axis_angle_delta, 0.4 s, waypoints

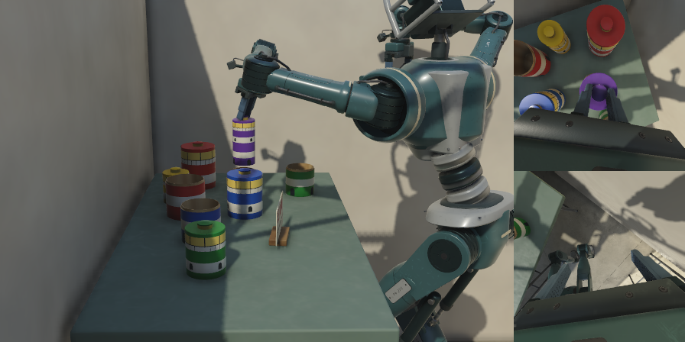R 339 -340 335, 0 0 -100, 0 -100 0, 110. L 577 162 253, 35 6 -94, 17 -98 0, 26. Base. Camera -741 1547 602, 65 -71 -27, -74 -67 0

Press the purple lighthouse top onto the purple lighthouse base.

right position: 0.0 0.0 0.0
left position: -0.3 0.7 -1.1; rotation: 0.63 0.74 0.25 0.2; gripper: 0.0
base: 0.0 0.0 0.0
